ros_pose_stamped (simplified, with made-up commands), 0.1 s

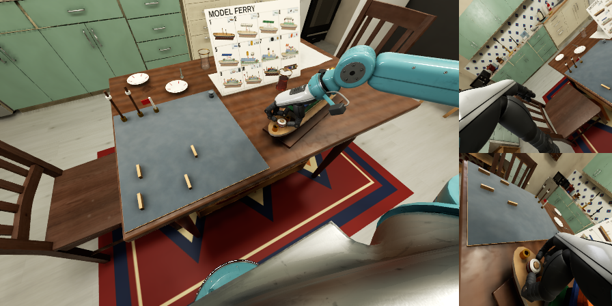R 473 -345 70, -1 0 -100, 80 60 -1, 19, tips 17 23 107, 17 70 108, 6 44 67. L 417 380 400, 0 0 -100, -100 0 0, 96, tips 15 12 123, 21 -106 124, 4 -106 125. Base. Head -26 54. Camera 203 -32 439, 52 -25 -81, -43 -90 0
right_pose: {position: {x: 0.4728, y: -0.3450, z: 0.0702}, orientation: {x: -0.449, y: -0.894, z: 0.005, w: 0.005}}
right_gripper: {position: 0.0190}
right_thumb: {thumb_x: 0.0168, thumb_y: 0.0231, thumb_z: 0.1066}
right_index: {index_x: 0.0169, index_y: 0.0702, index_z: 0.1082}
right_middle: {middle_x: 0.0063, middle_y: 0.0440, middle_z: 0.0671}
left_pose: {position: {x: 0.4170, y: 0.3800, z: 0.3996}, orientation: {x: 0.707, y: -0.707, z: 0.000, w: 0.000}}
left_gripper: {position: 0.0960}
left_thumb: {thumb_x: 0.0152, thumb_y: 0.0120, thumb_z: 0.1231}
left_index: {index_x: 0.0212, index_y: -0.1057, index_z: 0.1242}
left_middle: {middle_x: 0.0041, middle_y: -0.1062, middle_z: 0.1253}
base: {forward: 0.0000, left: 0.0000, turn_left: 0.000}
head: {pan: -0.448, tilt: 0.949}

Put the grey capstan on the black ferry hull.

right_pose: {position: {x: 0.4729, y: -0.3450, z: 0.0704}, orientation: {x: -0.449, y: -0.894, z: 0.005, w: 0.005}}
right_gripper: {position: 0.0196}
right_thumb: {thumb_x: 0.0170, thumb_y: 0.0233, thumb_z: 0.1067}
right_index: {index_x: 0.0172, index_y: 0.0698, index_z: 0.1081}
right_middle: {middle_x: 0.0063, middle_y: 0.0441, middle_z: 0.0729}
left_pose: {position: {x: 0.4171, y: 0.3799, z: 0.3998}, orientation: {x: 0.707, y: -0.707, z: 0.000, w: 0.000}}
base: {forward: 0.0001, left: 0.0002, turn_left: 0.000}
head: {pan: -0.446, tilt: 0.950}
